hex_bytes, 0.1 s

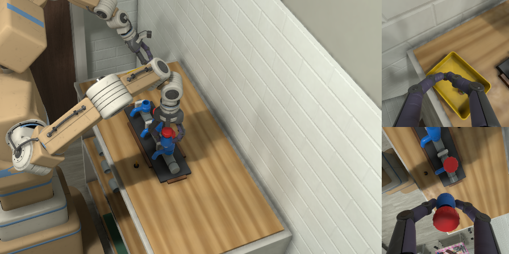R 45 1283 1100, 0 100 0, 100 0 -6, 31, tips 0 -23 145, 0 24 146. L -29 1427 1633, 57 82 -6, -10 0 -100, 2, tips 0 9 146, 0 -10 146. Base. Camera 1512, 7 74 67, 100 -10 0

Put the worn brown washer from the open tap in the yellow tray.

800800800800800800DFD80080080080080080080280D801800800800FF8800800800800800800800800800
